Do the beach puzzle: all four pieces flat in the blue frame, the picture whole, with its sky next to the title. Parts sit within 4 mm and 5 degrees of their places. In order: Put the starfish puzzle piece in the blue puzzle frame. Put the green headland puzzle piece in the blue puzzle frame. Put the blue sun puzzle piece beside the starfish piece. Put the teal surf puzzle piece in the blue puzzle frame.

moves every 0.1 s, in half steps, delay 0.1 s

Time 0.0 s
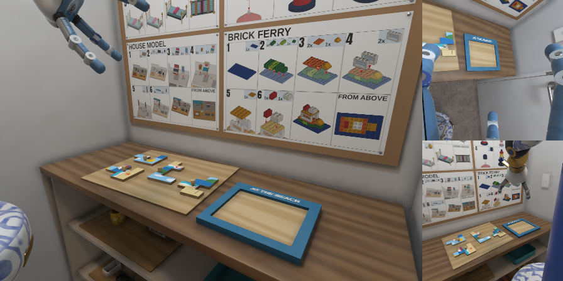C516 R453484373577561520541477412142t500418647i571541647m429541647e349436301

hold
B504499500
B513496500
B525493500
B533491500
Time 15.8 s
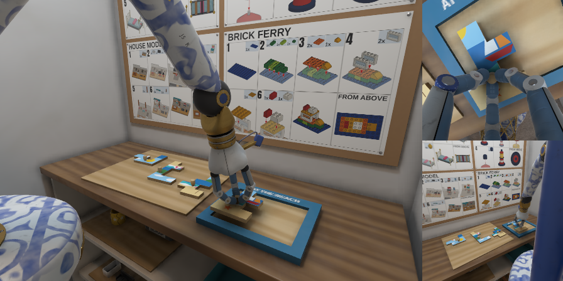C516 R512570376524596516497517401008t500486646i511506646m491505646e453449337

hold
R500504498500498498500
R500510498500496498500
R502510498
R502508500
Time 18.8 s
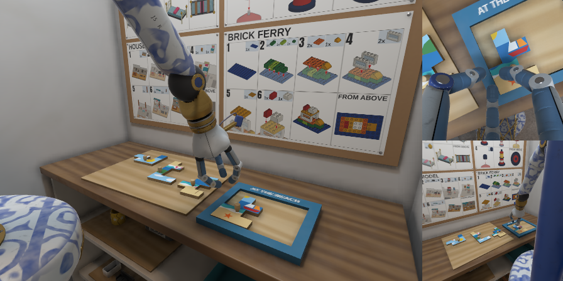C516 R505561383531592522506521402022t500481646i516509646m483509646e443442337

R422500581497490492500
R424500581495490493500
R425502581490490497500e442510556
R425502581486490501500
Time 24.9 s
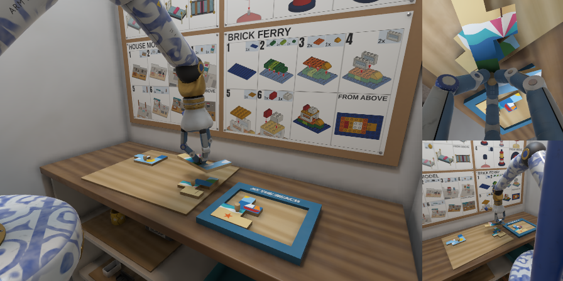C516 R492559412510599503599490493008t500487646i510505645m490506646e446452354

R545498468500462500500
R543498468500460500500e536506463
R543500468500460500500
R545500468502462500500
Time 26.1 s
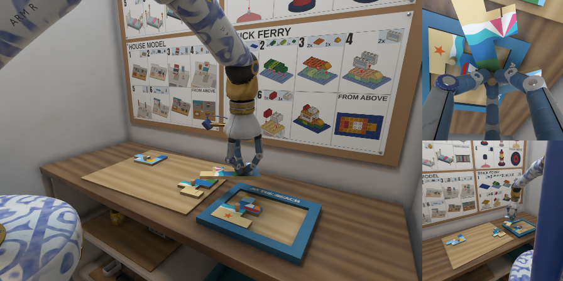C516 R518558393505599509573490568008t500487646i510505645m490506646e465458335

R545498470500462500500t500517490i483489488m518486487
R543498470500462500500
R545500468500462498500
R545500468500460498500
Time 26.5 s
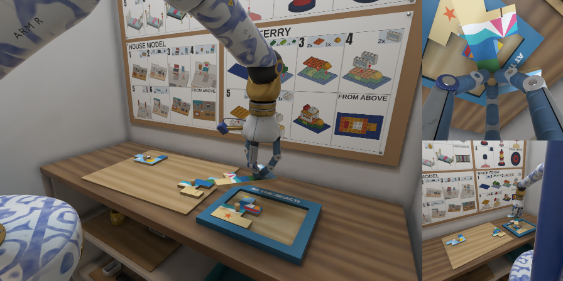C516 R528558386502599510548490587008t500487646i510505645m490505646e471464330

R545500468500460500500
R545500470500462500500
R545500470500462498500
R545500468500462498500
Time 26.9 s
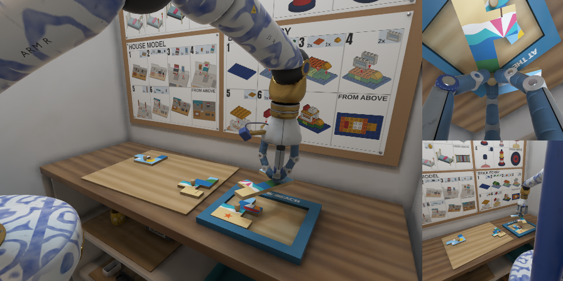C516 R536558380499599510525490596008t500487645i510505645m490505646e476470326

R543506470500462500500
R543514472500462500500
R535532475500464500500
R526548481500468498500
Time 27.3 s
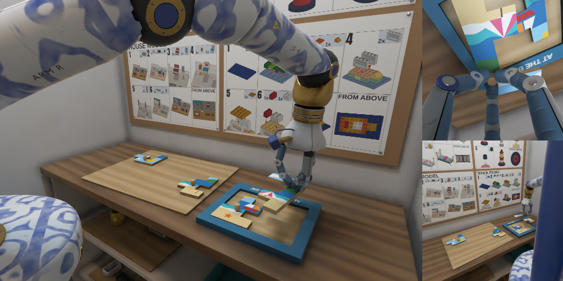C516 R546560373496599510494490599008t500487645i510505645m490505646e481479325

R515552489500480498500
R506542497500492498500
R502524500t500514492i486491491m514488490
Rt500512494i489493494m511489493
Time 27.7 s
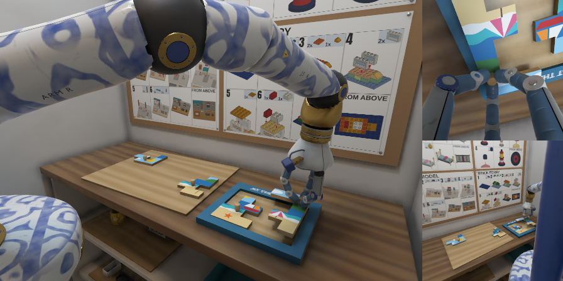C516 R549569371495599510482490598008t500487645i510505645m490505646e484487325

hold
Ri489493493
R500500500500498500500m512490492
R498504500500496502500
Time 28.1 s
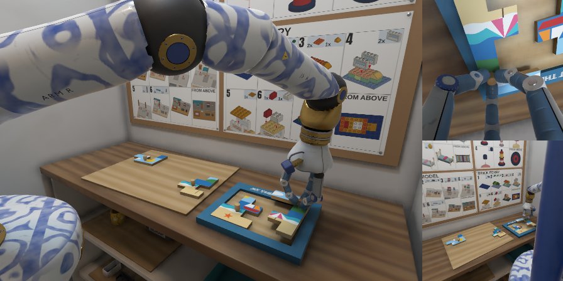C516 R549570371495599509482490598008t500487646i510505646m489505646e484488325

R496508502500496504500
R494508501500496502500
R496506500500496502500
R498504500
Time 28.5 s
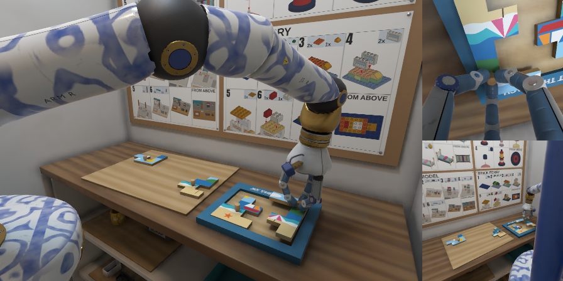C516 R548572372493599509479490597008t500487646i510505646m489505646e484489325

R500506500
R500508500
R500510500
R500512500
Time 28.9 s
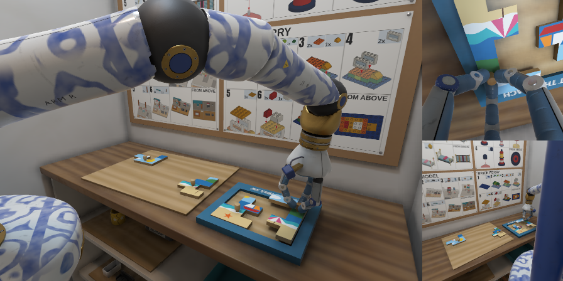C516 R548573372493599509478489597008t500487646i510505646m489505646e485490325

R500512500
R500510498
R500508500
hold
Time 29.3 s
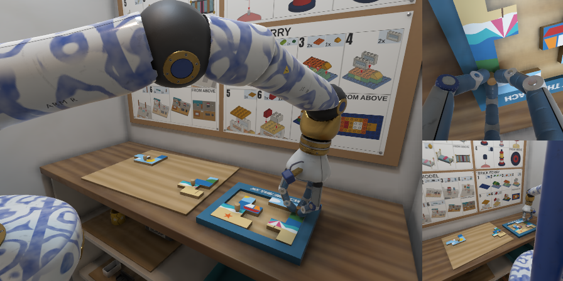C516 R548576371493599509478490597008t500487646i510505646m489505646e485491326

Rt500514493i488492493m513489492
R500502500t500515491i486491491m515488489
Rt500517490i484490490m517487488
Rt500514493i487492492m514490491
Rt500504498i496497498m505496498
Rt500499500i501500500m499500500
Rt500498500i501501500m499500500
Rt500498500i502501500m498501500
R500502500t500498500m498501500
hold
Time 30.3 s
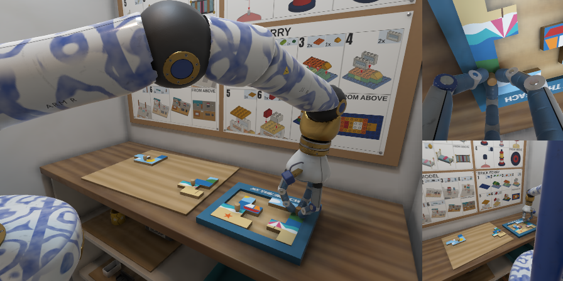C516 R548576371493599509478490597012t500485646i511507646m488506647e485492326

hold
R500496500t500498500i503502500m497502500
R500480500t500497501i505503501m496503500
R498458502504500498500
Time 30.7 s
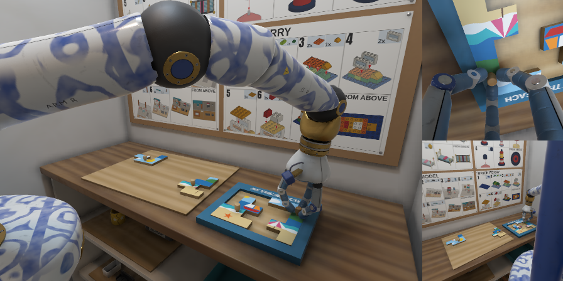C516 R548576371493599509478490597017t500483646i513507646m485508647e485492326

R485434511509500495500
R470422523515500493500t500499500e478426460
R443440545519500494500e472424459
R424470559521500492500e469430467
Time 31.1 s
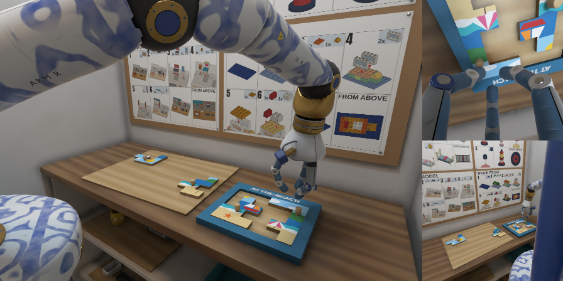C516 R544563375497599516478483596023t500480647i517510647m482510647e482481321

R411490569519500492500e468438479
R410496571519500494500e471450489
R410498571519500496500
R410500571518500498500
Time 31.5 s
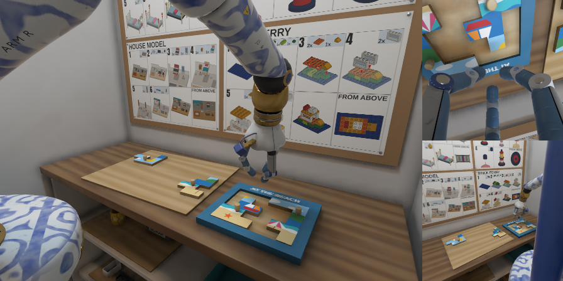C516 R526561390503596529477472593024t500480647i517510647m482510647e475468317

R410500571516500498500
R410502573512500499500
R410500571510498501500
R410500571508498503500
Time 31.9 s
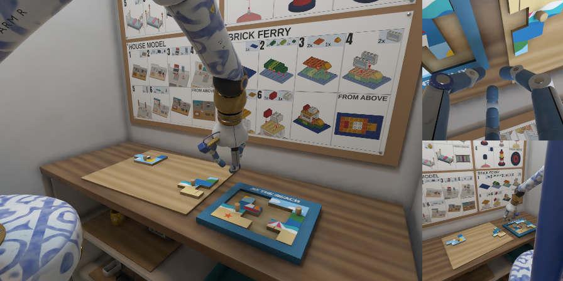C516 R508561405505592538477464590024t500480647i517510647m482510647e470460321

R412500572508498503500
R412500572506498505500
R414500572501498506500
R414500572499498508500
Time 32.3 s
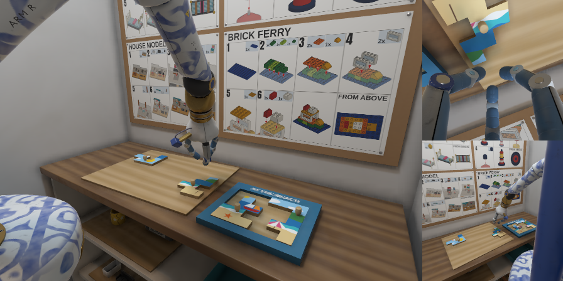C516 R490561420502591542476459588024t500480647i517510647m482510647e465457330

R414500572497496510500
R415500570495496512500
R414500572493496513500
R414500574490496515500
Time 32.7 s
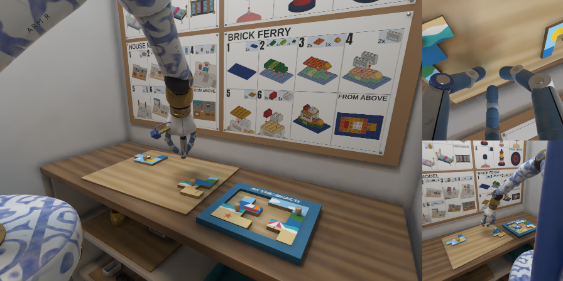C516 R472561435495592539477460589024t500480647i517510647m482510647e461458343

R414498574490496517500
R414500574488496517500
R416500574486496519500
R416504574486496519500
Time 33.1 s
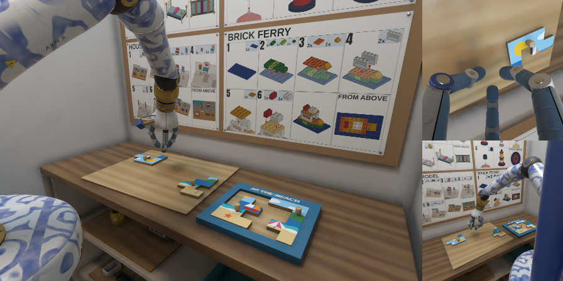C516 R456561449484593533479465591024t500480647i517510647m482510647e457464357

R423514569488496519500
R429522561488496517500
R447526547491496513500
R465522531495498508500
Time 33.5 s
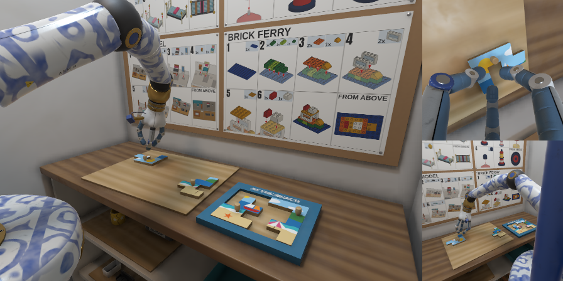C516 R438564464470593521480472594024t500480647i517510647m482510647e452477373

R482514514
hold
R500500500500500500500
hold
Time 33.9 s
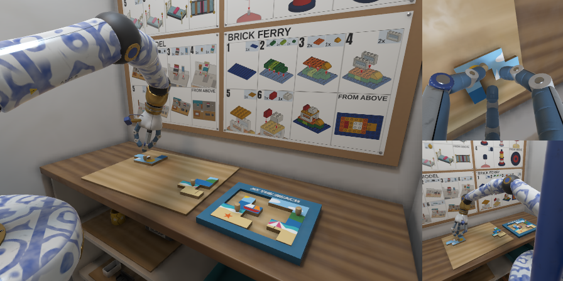C516 R434566467468593520480473594024t500480647i517510647m482510647e449483378

hold
R500512500
R498526500
R498538500e512524499
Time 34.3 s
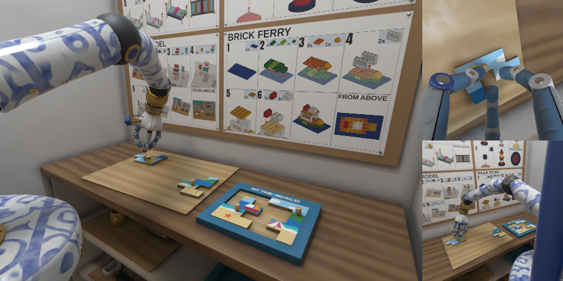C516 R434568467467593519480473594024t500480647i517510647m482510647e449483378

R498542498502500500500t500503500i497498500m503499500e512524503
R500538498t500505500i495497500m505498500
R498528500t500505500
R500516500t500505500i495497500m505497500
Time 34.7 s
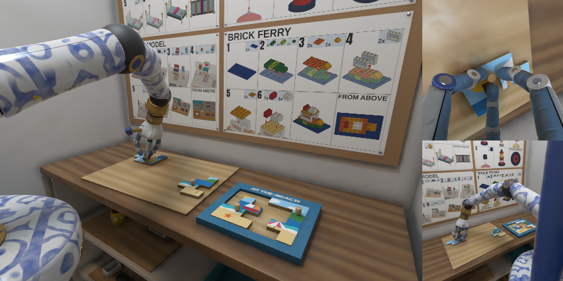C516 R434576467467592520480473594017t500483647i514508647m485509647e451487378

Rt500505500i495497500m505497500
Rt500499500i499499499m505497500
R500500500t500503499i494497497m504497498
Rt500509495i486492491m512493492
Rt500515492i479489487m518489487
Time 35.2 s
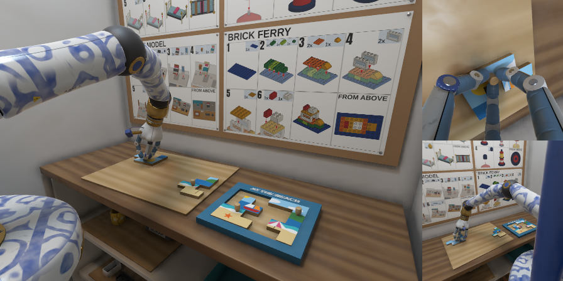C516 R434577467467592520480473594012t500486647i512507647m489507648e451488379

Rt500512494i483491490m515491490
R500498500m514491491
R500486500
R500472500
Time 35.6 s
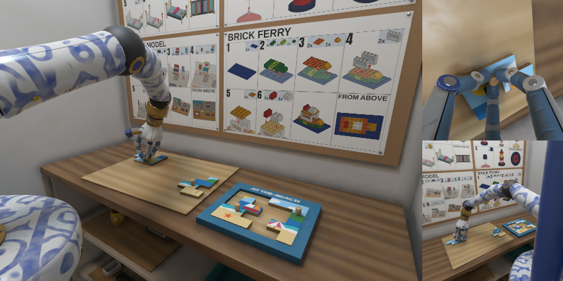C516 R434577467468592520480473594009t500488646i511506647m489507646e451488379

R500458500
R500452500
R500456500
R500468500
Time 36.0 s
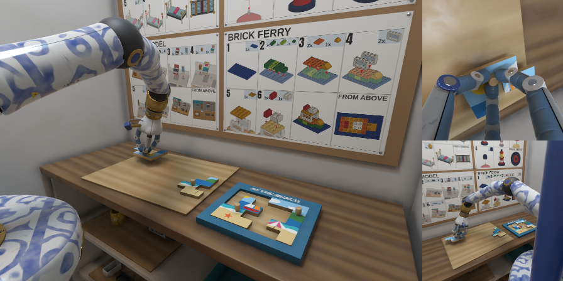C516 R434569467467592520480472594009t500488646i510506647m489506646e451484377

R500482500
Ri486491491
hold
hold
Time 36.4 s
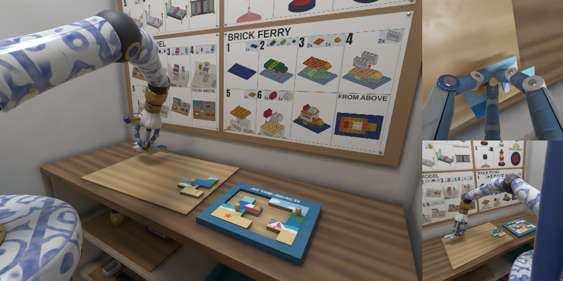C516 R434565467467592520480473594009t500488646i510506647m489506646e450482377

R509494493500506500500
R520488486498516500500
R528482479498526498500
R531480475498532498500
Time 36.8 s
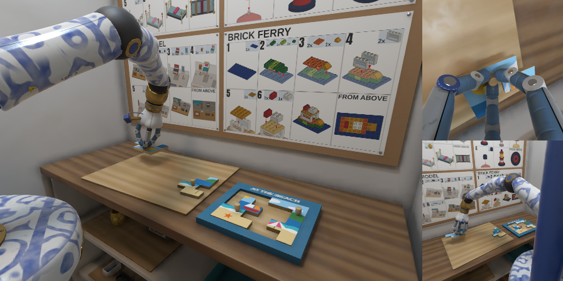C516 R435564466468592521483473595009t500488646i511506646m489506646e451480375

R533480469498536498500t500512494i485491491m516491490
R535486467498538498500
R537490470498540498500t500514493i483489489m518490488
R537492470496540498500t500516491i481488487m520489486
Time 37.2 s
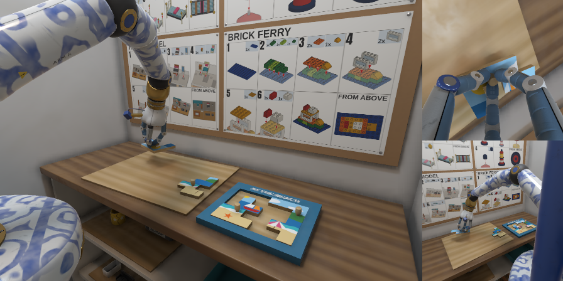C516 R443560460476593528509474596009t500488646i511506646m489506646e451470368

R539496470496538498500i480488486
R539500468496538498500m520488486
R539500468496538498500t500513493i483490489m517490489
R537500468496540498500t500515492i481489488m519489487
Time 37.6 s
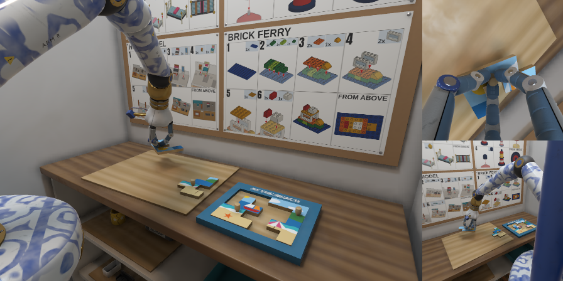C516 R450560454485594531532475591008t500488646i511505646m490506646e449462363

R537500470496540498500t500516491i480488487m520488486
R537500470496538498500
R539500470496538498500
R539500470498540498500
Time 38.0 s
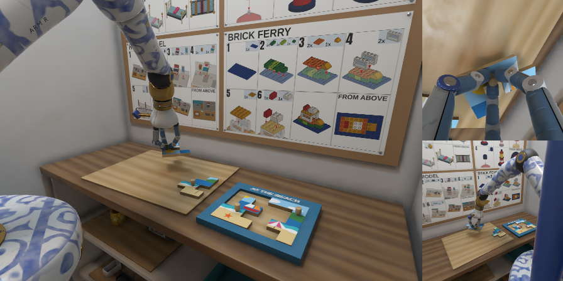C516 R460560447497595532559476577008t500488646i510505646m489506646e445457360

R539500470500540500500
R537500468500540500500
R539498470498540500500
R539500470498538500500
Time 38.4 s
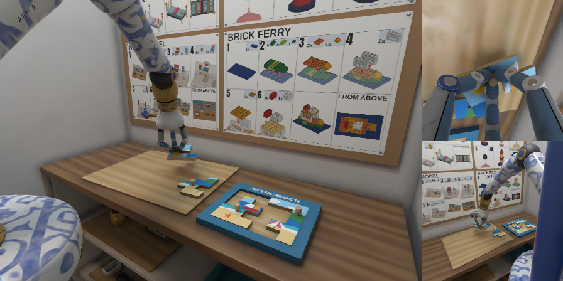C516 R468560441506595531579476557008t500488646i510505646m489506646e442453359

R539500472500538498500
R539500470500540498500t500514493i484490490m517490489
R537500470498540500500t500512494i486491491m515491490
R541500470498540500500
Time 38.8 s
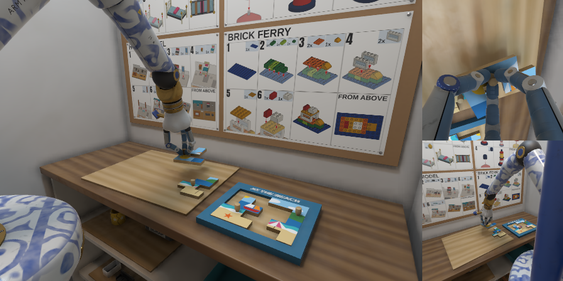C516 R476560434515595528591476533008t500488646i510505646m489506646e438451359

R539500470500540500500t500512494i487492492m514491491
R539500470500540498500
R539500470498538498500
R539500470498538500500t500513493i484490490m517490489
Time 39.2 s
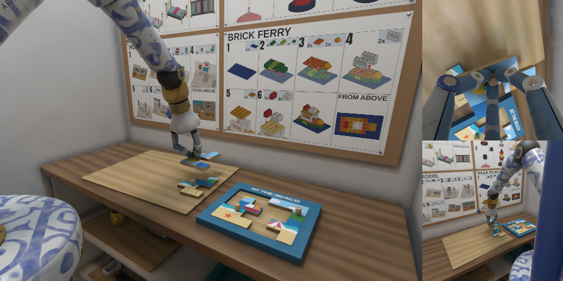C516 R485559428522595523597476505009t500488646i511505646m489506646e436450360

R541500470500540500500t500512494i487492492m515491491
R539500472500540498500
R539500472498540498500e501506508
R539500470498540500500e503508508
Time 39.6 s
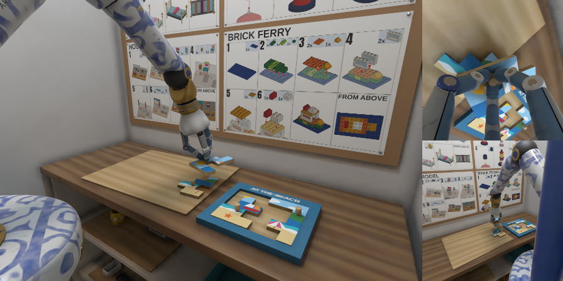C516 R492559422527595517595477481009t500488646i511505646m489506646e434451362

R541500468500540500500
R541500472500538500500
R539500472498538500500
R541500470498540498500
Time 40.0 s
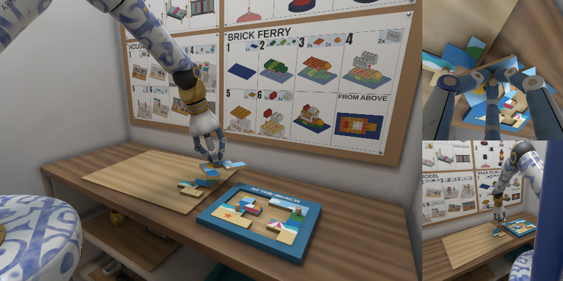C516 R502559415530595507585477452009t500488646i511505646m489506646e436453363

R541500470500540498500
R541500470500540500500
R541500470500540500500
R541500470498540498500
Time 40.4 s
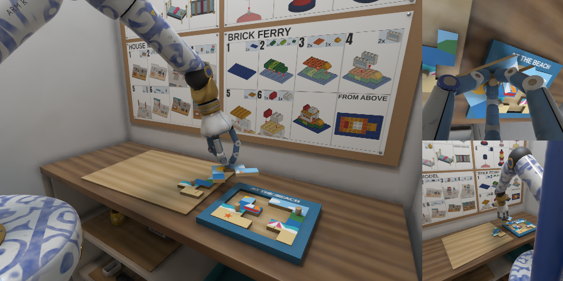C516 R510559408531595498567477430009t500488646i511505646m489506646e437457366

R541500470498538498500
R541502472500540500500
R541506470500540500500
R539514472500538500500
